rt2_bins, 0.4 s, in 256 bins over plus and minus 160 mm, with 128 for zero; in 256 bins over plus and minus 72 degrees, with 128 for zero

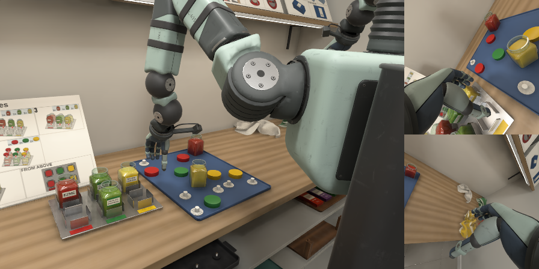R 462 -103 396, 0 0 -100, 100 0 0, 81, tips 13 -10 103, 18 89 104, 3 90 105, -11 90 102. L 336 400 127, -2 0 -100, -92 -38 2, 67, tips 13 1 105, 17 -79 106, 3 -79 106, -11 -80 102. Base. Camera -428 333 485, 94 -6 -33, -4 -100 7

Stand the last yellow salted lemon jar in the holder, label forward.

0 128 128 128 128 128 128 0 128 128 128 128 128 128 128 128 128 128 128 128 144 104 126 129 128 161 42 128 128 128 128 128 128 128 128 128 128 128 128 128 128 128
